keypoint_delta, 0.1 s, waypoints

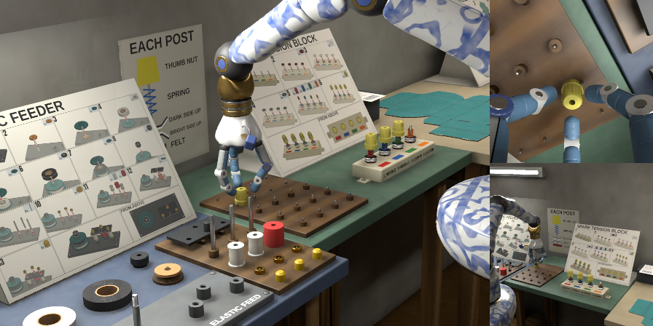R -29 533 1420, 1 100 0, -97 1 25, 35, tips 0 -26 146, 22 12 146, -22 13 146. Base. Camera 582, -1 32 95, 100 4 0

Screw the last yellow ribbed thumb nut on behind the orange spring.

R500512500495500501504500499t500500500i500500500m500500500 B500500500
